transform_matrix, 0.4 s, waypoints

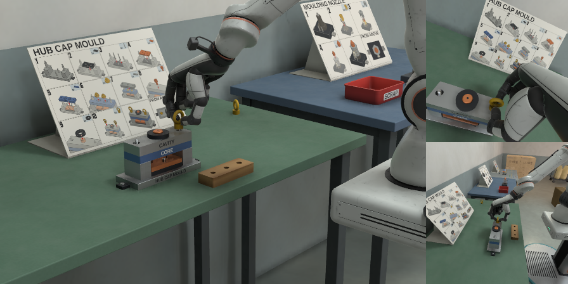R 597 204 108, 5 23 -97, 98 -20 0, 5, tips 24 47 154, 26 82 157, 9 64 89, -14 61 80, -31 60 72. Base. Camera -550 1365 608, 63 -71 -32, -75 -67 -1
matrix: 0.199 0.979 0.047 0.597 0.952 -0.204 0.229 0.204 0.234 -0.001 -0.972 0.108; gripper: 0.005; thumb: 0.024 0.047 0.154; index: 0.026 0.082 0.157; middle: 0.009 0.064 0.089; ring: -0.014 0.061 0.080; little: -0.031 0.060 0.072
base: 0.000 0.000 0.000

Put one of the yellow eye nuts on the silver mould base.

matrix: 0.438 0.893 0.103 0.596 0.870 -0.450 0.203 0.204 0.227 0.001 -0.974 0.108; gripper: 0.000; thumb: 0.026 0.054 0.151; index: 0.027 0.076 0.154; ring: -0.014 0.062 0.079
